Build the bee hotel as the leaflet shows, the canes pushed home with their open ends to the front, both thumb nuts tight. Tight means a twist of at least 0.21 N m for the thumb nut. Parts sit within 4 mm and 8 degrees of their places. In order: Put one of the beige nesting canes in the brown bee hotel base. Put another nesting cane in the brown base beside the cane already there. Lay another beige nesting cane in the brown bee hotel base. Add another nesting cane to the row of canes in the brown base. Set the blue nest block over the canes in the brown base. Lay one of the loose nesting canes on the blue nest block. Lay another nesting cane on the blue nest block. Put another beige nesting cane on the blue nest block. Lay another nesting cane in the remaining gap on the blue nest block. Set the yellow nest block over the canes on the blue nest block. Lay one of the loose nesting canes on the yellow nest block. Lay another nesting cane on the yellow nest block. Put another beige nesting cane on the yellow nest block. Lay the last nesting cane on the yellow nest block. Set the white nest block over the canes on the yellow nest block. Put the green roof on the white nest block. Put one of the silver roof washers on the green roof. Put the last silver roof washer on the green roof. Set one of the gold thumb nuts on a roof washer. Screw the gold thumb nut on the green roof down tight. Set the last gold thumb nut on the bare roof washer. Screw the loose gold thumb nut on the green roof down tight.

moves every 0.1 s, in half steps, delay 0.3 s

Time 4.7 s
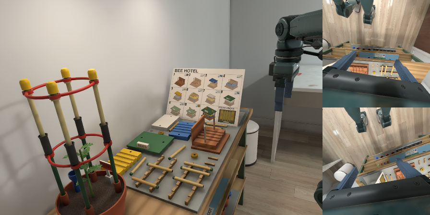C522 R625574469500600500437500423110e673537525 L585571408501600500437500423110e594509333

hold
B502502499
B506506496
B512512491
B518518486
B524523482
B529527479
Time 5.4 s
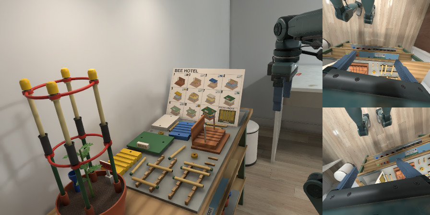C522 R623574469500600500436500423110e672537525 L583571408500600500436500423110e592509333

B533531477
B535534475
B537535473
B538536472
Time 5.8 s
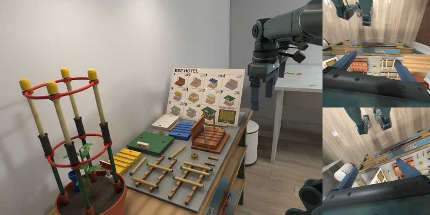C522 R612574472500600500432500427110e664537524 L569571413500600500432500427110e576509337

B537535473
B535533474
B532530476
B529527479
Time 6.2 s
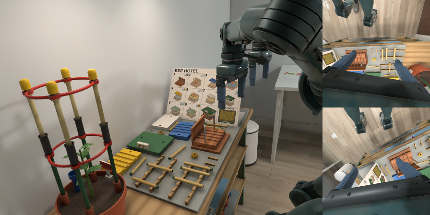C522 R595574477500600500426500432110e652537525 L547571422501600500426500432110e549509345

B524523483
B518518487
B512512491
B507507495
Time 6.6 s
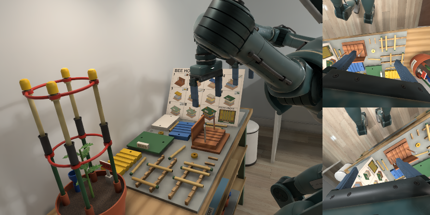C522 R582574482500600500422500438110e641537526 L530571430501600500422501437110e525509355

hold
hold
R504498504500502500460 L498504500500496500460
R512496531500514500460e530480506 L485528509500472500460
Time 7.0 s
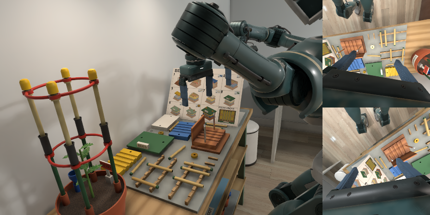C522 R577574484500600500420500439110e636537527 L524571434501600500421501439110e515509359

R521492562500526500460e559474515 L470556520500444500460
R532488585500536500460 L460574525500426500460
R537486593500542500460e575484514 L456582527500418500460
R539486597500544500460e576478508 L452584526500414500460
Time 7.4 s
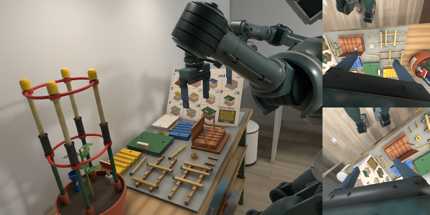C522 R578574488500600501417500445095e639536528 L522575435501600500429501429096e515509360

R537484597500542500460e570486505 L452586526500412500460
R537484597500542500463 L452586526502412500462
R537486597500542500500 L452584528502414502500e477518562
R539486595500542500500 L452584528500414502500e471534560
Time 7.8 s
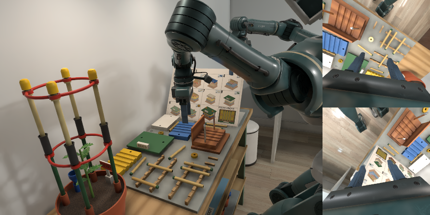C522 R586571508500600500404500472059e654532531 L512593440501600499482500402060e513507370

R539486597500542500500 L454584529500414500500e466550552
R537486595502542500500 L458576525502422500500e474544546
R537488595502542498500 L464564519502434500500e485532543
R539494595500546498500 L479536512500462502500e494516530
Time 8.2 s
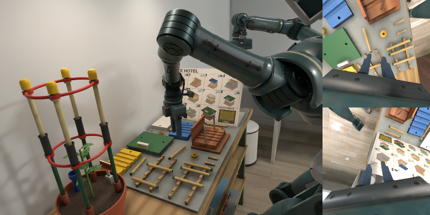C522 R594568528500600499400500502026e665532532 L502611446500600499544499410026e508511384

R535506593500546500500 L494512506500486500500
R528538574502534500500
R520572552502518500500 L500498500
R510584527
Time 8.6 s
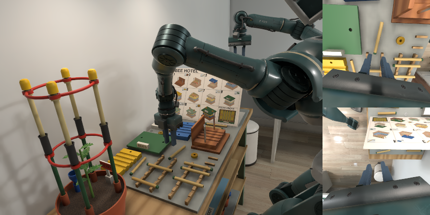C522 R601566549500600499406500534026e671532531 L496622449500600499574500433026e504518392

R503574510500502500500
R500544500
hold
hold
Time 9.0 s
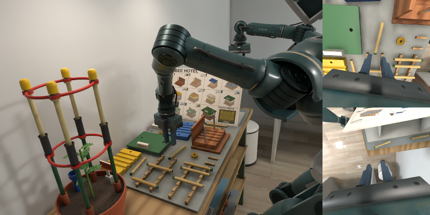C522 R604580558500600500411500546026e674538532 L496622449500600500575500433026e504518392

hold
hold
L498528500500500500497
L496556500
L496564498
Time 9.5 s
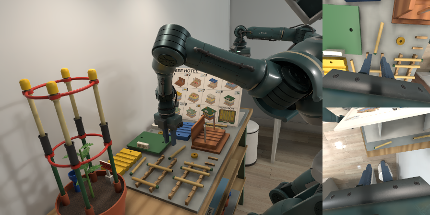C522 R604583558500600500411500546026e674540533 L496622449500600500575500433026e504518392

L496554500
L498544500
L500536500
L500524500
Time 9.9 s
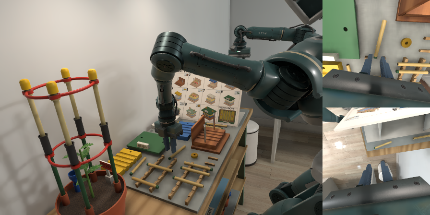C522 R604583558500600500411500546026e674540533 L495632449500600500575500433023e502523396

L500514500
hold
hold
L500500500
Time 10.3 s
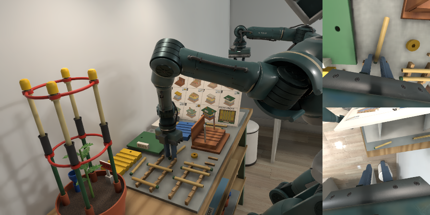C522 R604583558500600500411500546026e674540533 L495639449500600500575500433023e501527400

L500500500500500500477
hold
hold
hold
hold
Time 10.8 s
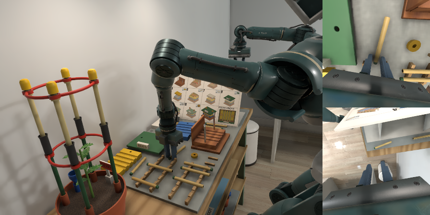C522 R604583558500600500411500546026e674540533 L495639449500600500575500433019e501527400

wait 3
R498514500500524500500 L500466500
R498530498500550500500 L500430500
R498540498500568500500 L500406500
R498544498500576500500e504508500 L502402500
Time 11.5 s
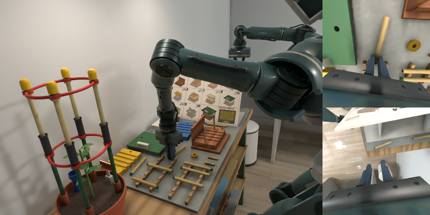C522 R604583558500600500411500546026e674540533 L495639449500600500575500433011e501527400

R496544498500578500500 L513404507500504500500
R496544498500578500500 L527412516500514500500
R498544500500578500500 L542434523498542500500
R498546500500578500500 L552458528498568500500e498502500
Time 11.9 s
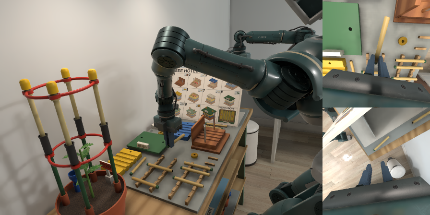C522 R604591558500600500440500580026e675542533 L495622449500600500575500433011e504518392

R498544498500580500500 L561474535500582500500e493512512
R498548498500576500500 L567482537500584500500e498504526
R498560500500554500500 L571486540500584500500
R498576500500532500500 L575488542500584500500
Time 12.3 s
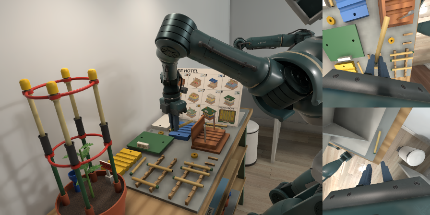C522 R603600558500600500492500600026e675545533 L503607454500600500553500415011e506513389

R498578500 L575488542500584500500e506504547
R500566500 L571492540500580500500e499518544
R500538498500500500500 L554510530500562498500e497522540
R500514500 L535526521500538498500e497518534
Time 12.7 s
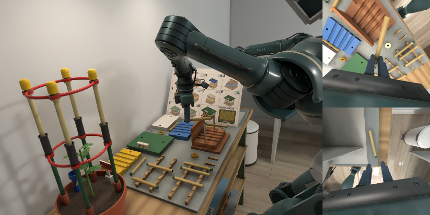C522 R603613557500600500533500595026e674550534 L518604462500600500494500400011e507513397

R498502500 L517522509502518500500
L506510502502506500500
hold
hold
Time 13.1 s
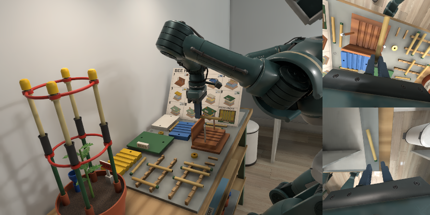C522 R603622557500600500534500594026e673554534 L530605469500600500451500413011e507517406

hold
hold
L498500500
L498500502
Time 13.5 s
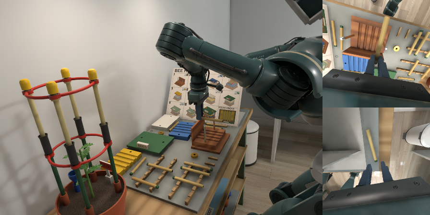C522 R603622557500600500534500594026e673554534 L531606469500600500448500414011e506517407

L498500502
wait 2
R500528496 L500530500
R501556492 L502562500
R501566492 L502582500
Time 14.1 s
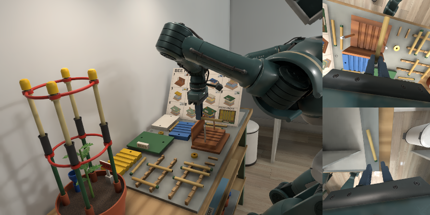C522 R603622557500600500534500594026e673554534 L531606470500600500448500414011e506517407

R500554496 L502582500500502500500e488550527
R500544498502498500500 L502566500e486550519
R500534498 L500534500
R500520500 L500510500
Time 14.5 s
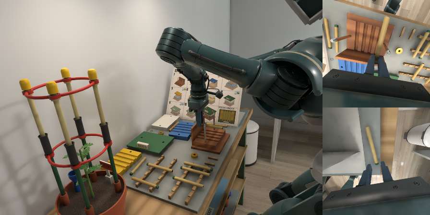C522 R603631556500600500534500594026e672558534 L531617470500600500448500414011e506521411

hold
hold
hold
hold
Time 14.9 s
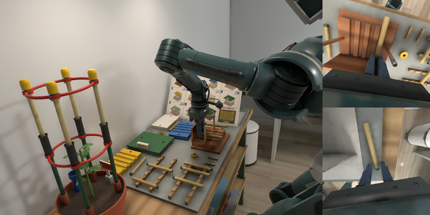C522 R603639556500600500533500594026e671561533 L531626470500600500448500415011e504528414

R498502500
R498506500498502500474
R498506500
hold
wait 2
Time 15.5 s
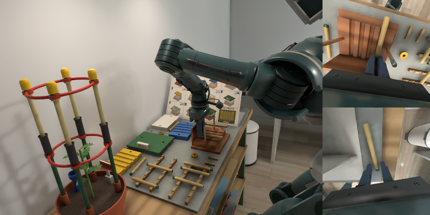C522 R602639556500600500534500594024e670561533 L531626469500600500448500415011e504528414

hold
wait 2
R500476500
R500450502
R500430502
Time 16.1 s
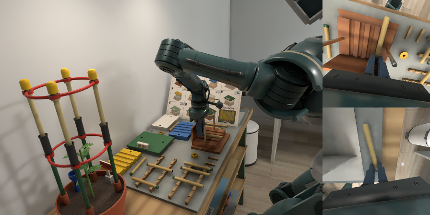C522 R602639556500600499534500594011e670561533 L531626470500600500448500415011e504528414

R500426500
R500432500
R500446500
R498470500e502482500
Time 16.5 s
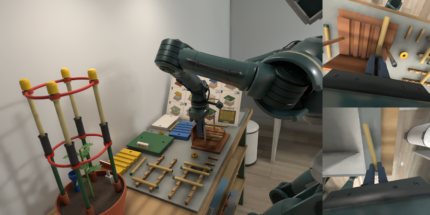C522 R602629556500600500534500594011e672558534 L531626470500600500448500415011e504528414

Re500488500
R500500500
hold
L500498500
